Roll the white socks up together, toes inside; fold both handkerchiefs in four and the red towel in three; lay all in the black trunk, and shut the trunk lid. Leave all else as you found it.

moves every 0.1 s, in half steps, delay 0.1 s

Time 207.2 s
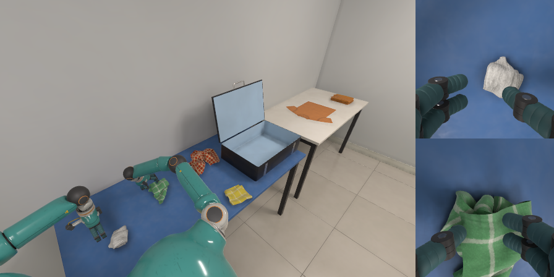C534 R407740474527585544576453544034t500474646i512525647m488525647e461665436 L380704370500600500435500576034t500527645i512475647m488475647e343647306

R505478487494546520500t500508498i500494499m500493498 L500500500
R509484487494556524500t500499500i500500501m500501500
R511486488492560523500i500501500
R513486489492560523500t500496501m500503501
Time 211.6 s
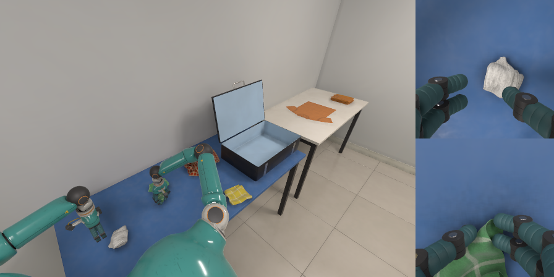C534 R428749449500600500423500436013t500485645i512516646m488513647e493656446 L380704370500600500435500576034t500527645i512475647m488475647e343647306

Rt500505500i500496500m500494500
Rt500505500i500496500m500494499
Rt500505500i500496500m500494499
Rt500505500i500495500m500494500
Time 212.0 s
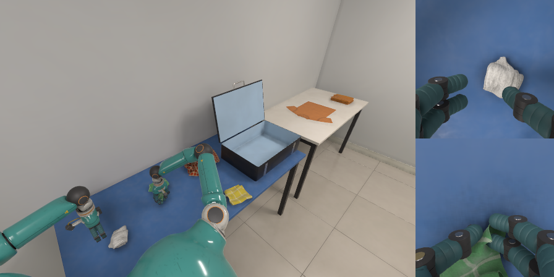C534 R428749449500600500423500436003t500490646i512512646m488508647e493656446 L380704370500600500435500576034t500527645i512475647m488475647e343647306

Rt500505500i500495500m500495500
Rt500505500i500495500m500495500
Rt500506499i500495500
Rt500504499i500495500
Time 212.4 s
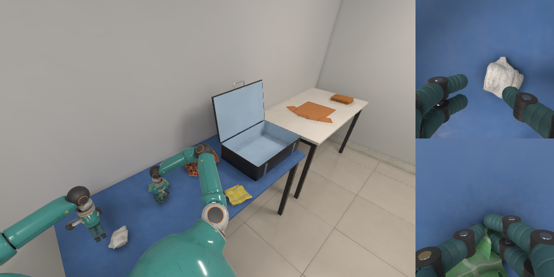C534 R428749449500600500423500436000t500493647i512507647m488505648e493656446 L380704370500600500435500576034t500527645i512475647m488475647e343647306

Rt500502499i500495500m500497499
Rt500509496i500495498m500492496
Rt500522488i500486492m500482491
Rt500532478i500477486m500473484
Rt500535475i500475484m500470482
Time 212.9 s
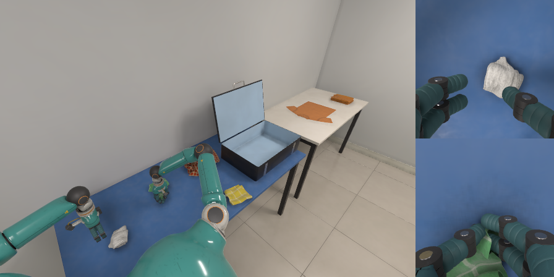C534 R428749449500600500423500436000t500494646i512504647m488505648e493656446 L380704370500600500435500576034t500527645i512475647m488475647e343647306

Rt500531477i500480488
Rt500529479i500482488
Ri500482489
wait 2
R497464505498484499500 L506500519509500487500i500499500m500499500
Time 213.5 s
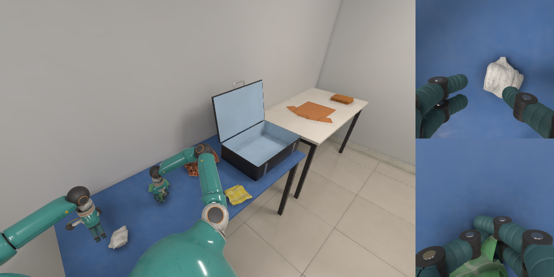C534 R428749449500600500423500436000t500500643i512498643m488504647e493656446 L380704370500600500435500576034t500527645i512475647m488475647e343647306

R493426510498468499500 L514502539520500474500
R487406511500462500500 L515502544525500470500
R488408510500462500500 L515504544526500471500
R493408510500460500500 L515504544526500471500
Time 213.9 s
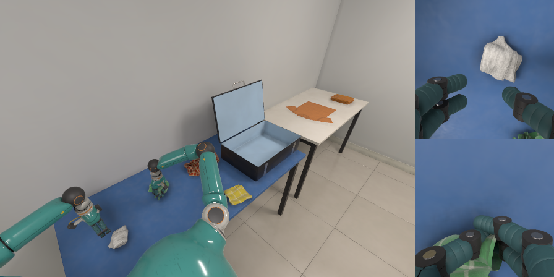C534 R427737451500600500437500423000t500500643i512497643m488504648e496652445 L382704377514598511436500576035t500527645i512474647m488474647e342651303

R498408508500458500500 L515504544525500470500
R506406505500456500500 L515502544525500470500
R514406503501454498500t500525481e521468486 L515504544525500470500
R521406499503452499500e525468486 L516504542526500471500
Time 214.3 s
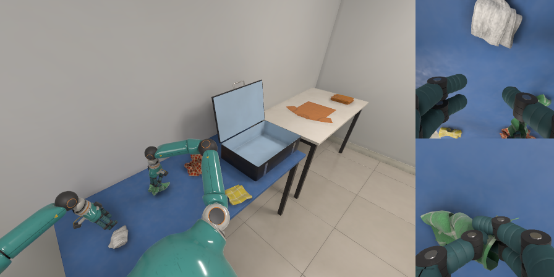C534 R426716453500600500464500407000t500502643i512496643m488504648e499646443 L386705387535589529436500576035t500527645i512474647m488474647e339657301

R524406497503450499500e527472487 L515504541527500469500
R526406498503450499500e527476487 L515504541526500468500
R526406498503450499500e524478488 L514508543525500470500
R526406498503450499500e523478487 L515506544526500471500
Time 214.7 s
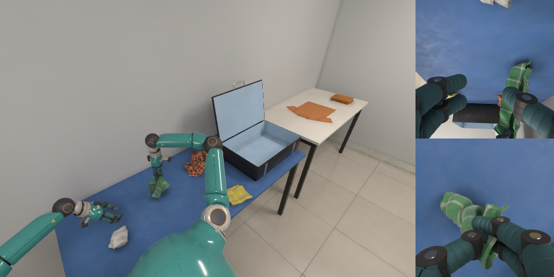C534 R431696452499600503500503400000t500502643i512496643m488504648e505640440 L390705397553572544436500577035t500527645i512474647m488474647e337665300

R526406498503448499500e518480487 L518506543527500469500
R526406498503448499500e514480487 L516508542525500470500
R526404498503448499500e510478485 L518506543525500470500
R528406499503450499500e504476484 L517504545525498470500
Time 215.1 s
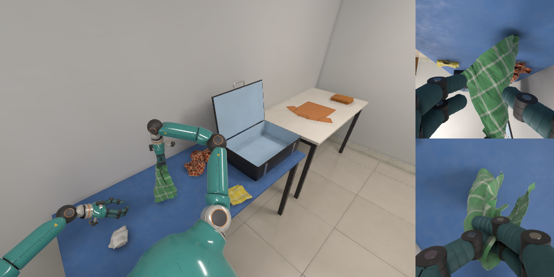C534 R438673452497600505541505409000t500502642i512496643m488504648e510634437 L394706408568546557436500577035t500527645i512474647m488474647e335680303

R525414500503452499500 L515506540524498472500
R514446498502470501500 L508504524516500481500
R505482498 L503502508
hold
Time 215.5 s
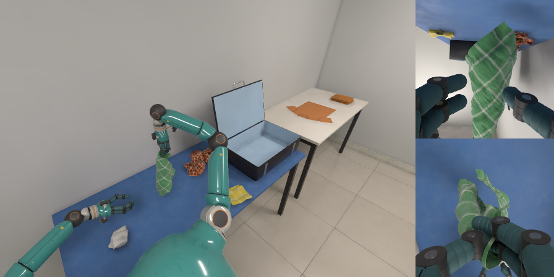C534 R442658452495600505564507424000t500502642i512496643m488504648e510632435 L397706415574526562436500577035t500527645i512474647m488474647e336692306

hold
hold
hold
hold
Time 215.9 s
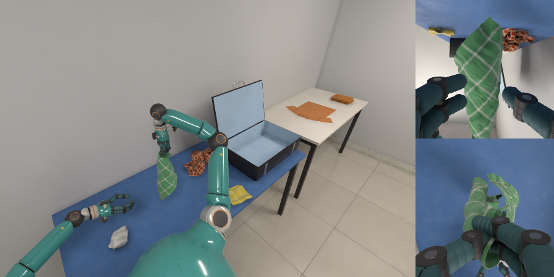C534 R442658452495600505564507424000t500502642i512496643m488504648e510632435 L397706415574526562436500577035t500527645i512474647m488474647e336692306

R497502501500498500500
hold
R500500500
hold
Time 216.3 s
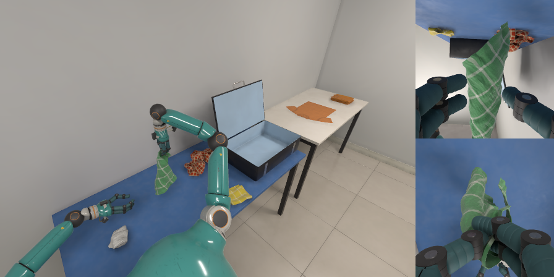C534 R442658452495600505565507424000t500502642i512496643m488504648e510632435 L397706415574526562436500577035t500527645i512474647m488474647e336692306

hold
hold
hold
hold
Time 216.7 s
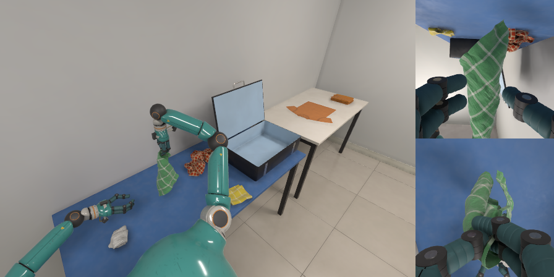C534 R442658452495600505565507424000t500502642i512496643m488504648e510632435 L397706415574526562436500577035t500527645i512474647m488474647e336692306

hold
hold
hold
hold
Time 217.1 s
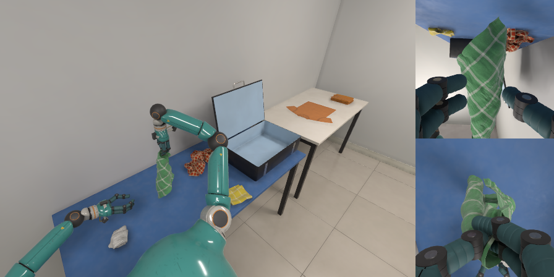C534 R442658452495600505565507424000t500502642i512496643m488504648e510632435 L397706415574526562436500577035t500527645i512474647m488474647e336692306

hold
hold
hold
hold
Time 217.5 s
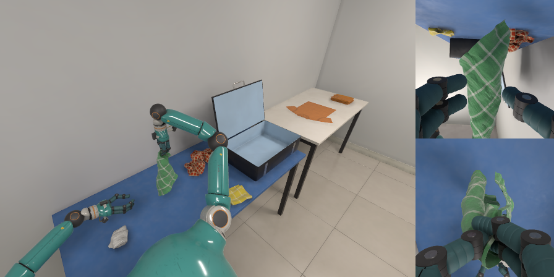C534 R442658452495600505565507424000t500502642i512496643m488504648e510632435 L397706415574526562436500577035t500527645i512474647m488474647e336692306

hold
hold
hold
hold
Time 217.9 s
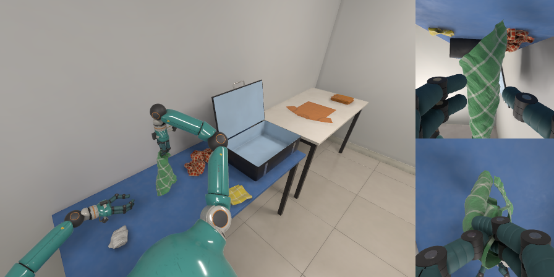C534 R442658452495600505565507424000t500502642i512496643m488504648e510632435 L397706415574526562436500577035t500527645i512474647m488474647e336692306

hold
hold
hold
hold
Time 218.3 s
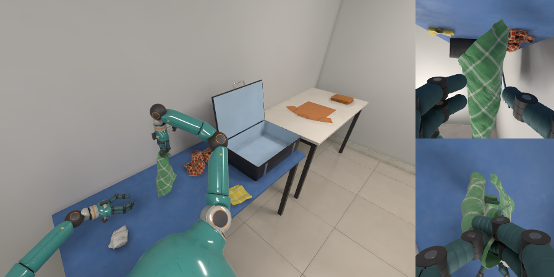C534 R442658452495600505565507424000t500502642i512496643m488504648e510632435 L397706415574526562436500577035t500527645i512474647m488474647e336692306

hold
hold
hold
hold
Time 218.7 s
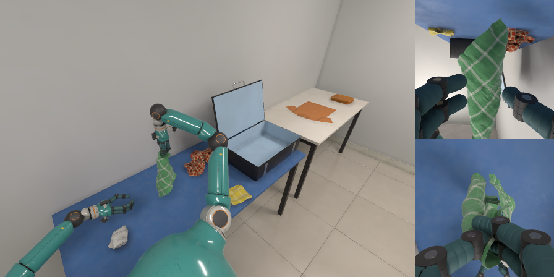C534 R442658452495600505565507424000t500502642i512496643m488504648e510632435 L397706415574526562436500577035t500527645i512474647m488474647e336692306

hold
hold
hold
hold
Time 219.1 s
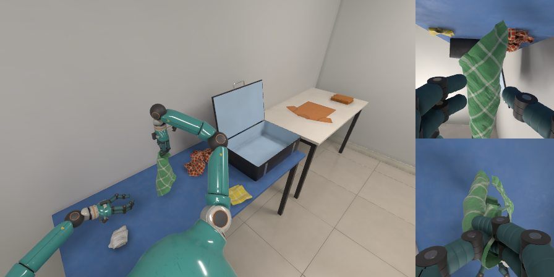C534 R442658452495600505565507424000t500502642i512496643m488504648e510632435 L397706415574526562436500577035t500527645i512474647m488474647e336692306

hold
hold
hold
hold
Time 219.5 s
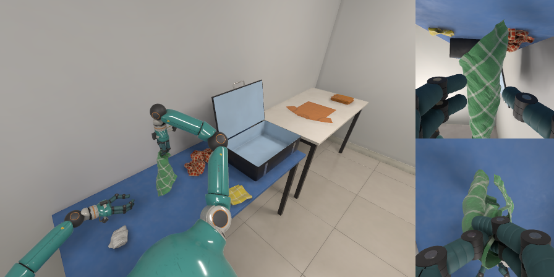C534 R442658452495600505565507424000t500502642i512496643m488504648e510632435 L397706415574526562436500577035t500527645i512474647m488474647e336692306

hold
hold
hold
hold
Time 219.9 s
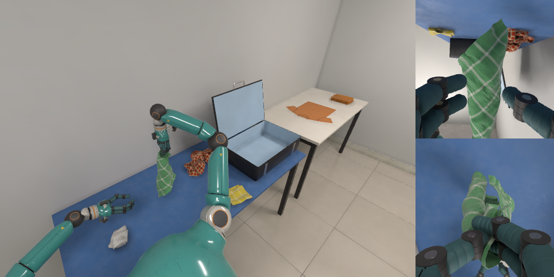C534 R442658452495600505565507424000t500502642i512496643m488504648e510632435 L397706415574526562436500577035t500527645i512474647m488474647e336692306

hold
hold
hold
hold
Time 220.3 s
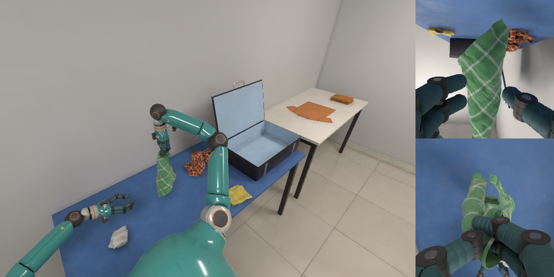C534 R442658452495600505565507424000t500502642i512496643m488504648e510632435 L397706415574526562436500577035t500527645i512474647m488474647e336692306

R500500500500520500500 L503502504
R500500500499542502500 L506504505
R500500500498550504500 L508506506
R500500500498550504500 L508506506
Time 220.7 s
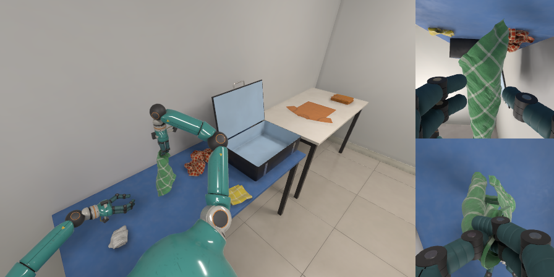C534 R442658452496600506553507415000t500502642i512496643m488503648e510631435 L398707415574526562436500577035t500527645i512474647m488474647e336692307

R500500500496548503500 L508506506
R500500500496548503500i500485490e501490494 L508504506
R500500500499548502500 L508504506
R500498500499550502500 L508504506
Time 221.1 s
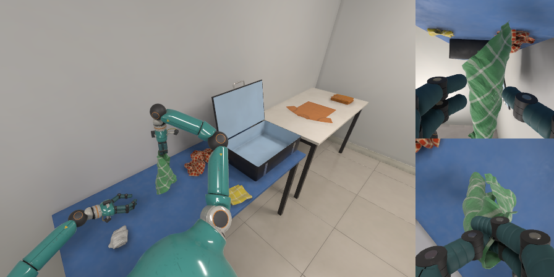C534 R442659452496600505518506402000t500503642i512495642m488504648e511630434 L400708417574526562436500577035t500527645i512474647m488474647e337693308

R500500500498550504500 L508506506
R499500502498548504500 L507506508
R502500501498548504500i500486491 L507506508
R500500500498550504500t500522483 L508506506
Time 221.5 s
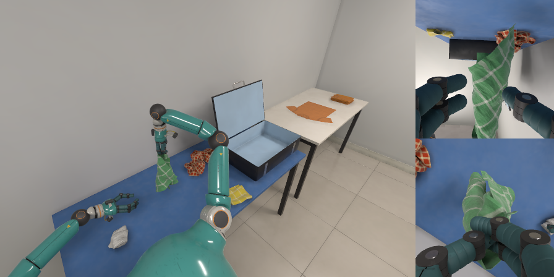C534 R442658452496600505482504402000t500505641i512494641m488504648e511629433 L401709418574526562436500577035t500527645i512474647m488474647e337693310

R500500500498550504500 L508506506
R498500499498548504500 L508506506
R501500498497548501500e497502501 L508504506
R501500498497548501500 L508504506
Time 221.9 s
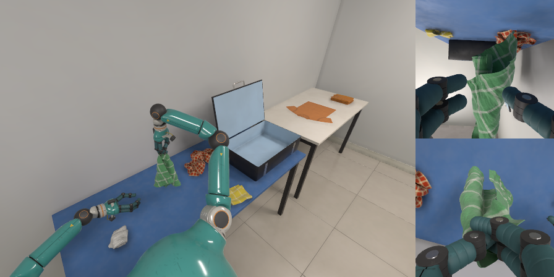C534 R442658452495600505447502415000t500505641i512494641m488502648e511629433 L403710420574526562436500577035t500527645i512474647m488474647e337694312

R500500500498550504500 L508504506
R500498500498546504500t500521484 L508504506
R500500500499528502500
hold
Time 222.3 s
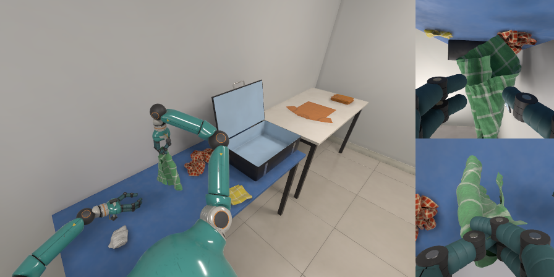C534 R442658452496600505419500441000t500506640i512494641m488502647e511628432 L405711421574526562436500577035t500527645i512474647m488474647e338695314

hold
R500500500500500500500
hold
hold
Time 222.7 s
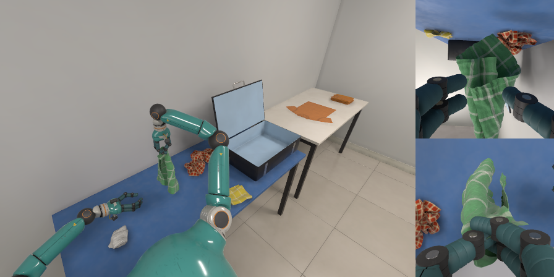C534 R442658452496600505418500442000t500506640i512494641m488502648e511628432 L405711421574526562436500577035t500527645i512474647m488474647e338695314

hold
hold
hold
hold
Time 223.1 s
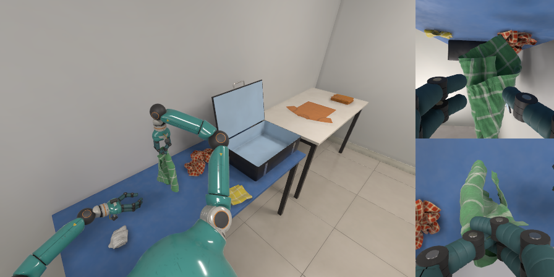C534 R442658452496600505418500442000t500506640i512494641m488502648e511628432 L405711421574526562436500577035t500527645i512474647m488474647e338695314

hold
hold
hold
hold
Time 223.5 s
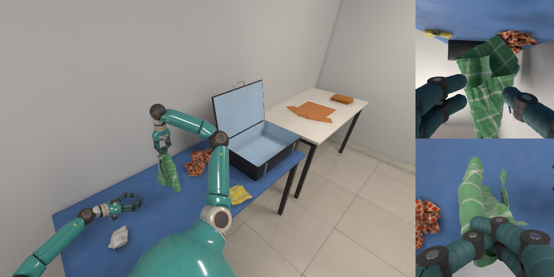C534 R442659452496600505418500442000t500506640i512494641m488502648e511628432 L405711421574526562436500577035t500527645i512474647m488474647e338694314

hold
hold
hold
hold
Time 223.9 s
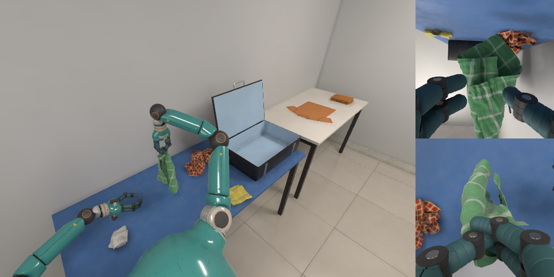C534 R442659452496600505418500442000t500506640i512494641m488502648e511628432 L405711421574526562436500577035t500527645i512474647m488474647e338695314

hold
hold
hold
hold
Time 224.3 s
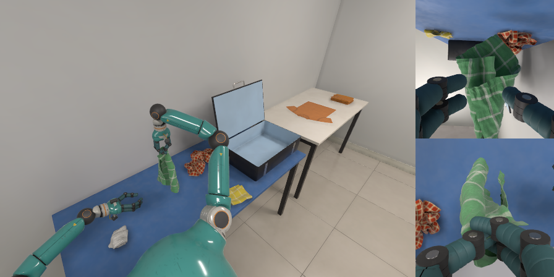C534 R442659452496600505418500442000t500506640i512494641m488502648e511628432 L405711421574526562436500577035t500527645i512474647m488474647e338695314

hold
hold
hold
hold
